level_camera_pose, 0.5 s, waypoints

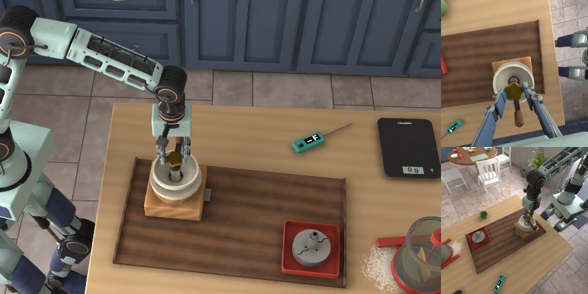R -88 1434 1013, -1 100 -1, -100 -1 -1, 42. Camera 2551, 2 81 59, 100 -2 0
R478859503499600499400499499042

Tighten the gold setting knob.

R478859503500600499453501588033
